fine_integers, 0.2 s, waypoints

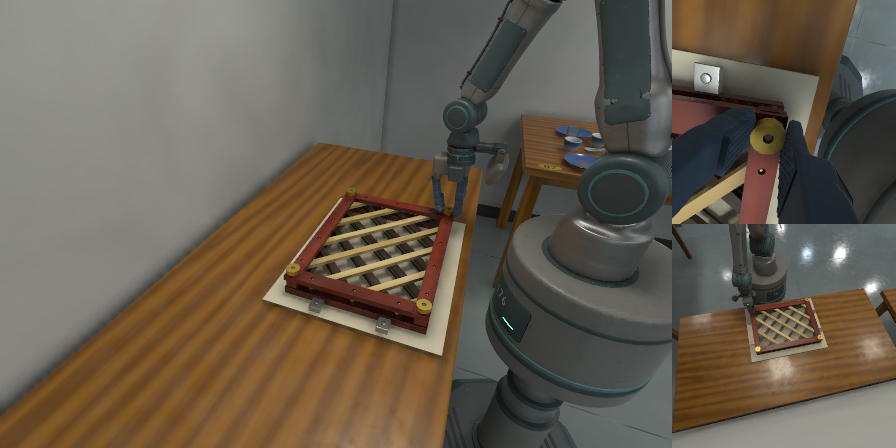R 232 -234 76, -8 5 -100, -87 49 10, 26. Base. Camera 571 570 576, -3 -83 -56, -100 3 2
23192,-23362,7638,15651,-26712,-1362,2593,0,0,0

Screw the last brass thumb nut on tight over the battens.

23662,-22906,7626,8637,-29950,-1504,1693,5,22,2
